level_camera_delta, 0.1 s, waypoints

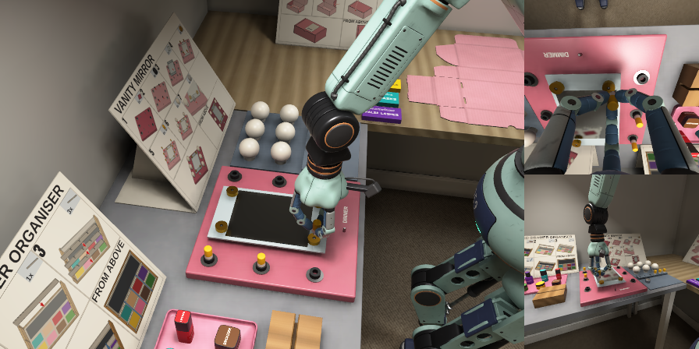R 109 741 648, -1 100 1, -66 1 -75, 10, tips 0 -12 146, 13 7 146, -11 7 146. Base. Camera 841, 0 68 73, 100 -1 0

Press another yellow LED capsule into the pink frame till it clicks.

R496518445499497499490t500515492i481489488m519489487 B500500500
